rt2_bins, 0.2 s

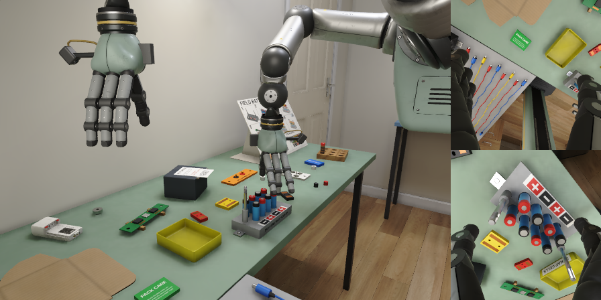R 407 6 111, 1 -1 -100, -62 79 -1, 120, tips 0 -70 145, 23 102 129, 0 68 147, -23 102 129. L 521 401 324, 0 0 -100, 35 -94 0, 126, tips 0 76 145, 23 -74 147, 0 -74 147, -23 -74 147. Base. Camera 129 783 428, 46 -85 -27, -88 -47 -1

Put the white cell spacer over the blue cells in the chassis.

0 133 99 123 128 128 175 50 128 133 128 128 128 128 128 122 128 128 128 128 128 128 128 128 128 128 0 128 128 128 128 128 128 128 128 128 128 128 128 128 128 128
